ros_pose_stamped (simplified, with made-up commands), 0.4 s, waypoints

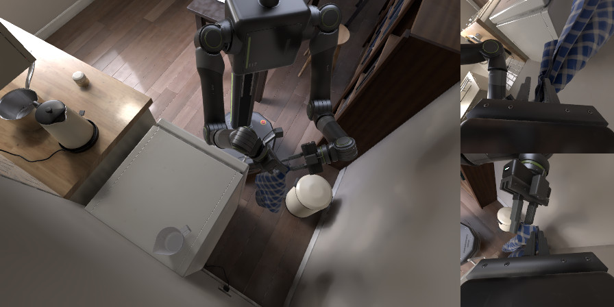R 606 -92 319, 34 63 -70, 90 1 44, 4. L 582 -61 271, -12 -88 -46, 91 9 -41, 27. Camera 836 -354 1103, -38 11 -92, 25 97 1
right_pose: {position: {x: 0.6056, y: -0.0922, z: 0.3187}, orientation: {x: -0.591, y: -0.706, z: -0.382, w: 0.080}}
right_gripper: {position: 0.0040}
left_pose: {position: {x: 0.5823, y: -0.0606, z: 0.2708}, orientation: {x: 0.492, y: 0.700, z: -0.459, w: 0.238}}
left_gripper: {position: 0.0267}

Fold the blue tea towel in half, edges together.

right_pose: {position: {x: 0.6054, y: -0.0922, z: 0.3190}, orientation: {x: -0.592, y: -0.705, z: -0.382, w: 0.080}}
right_gripper: {position: 0.0026}
left_pose: {position: {x: 0.5824, y: -0.0608, z: 0.2710}, orientation: {x: 0.492, y: 0.700, z: -0.459, w: 0.238}}
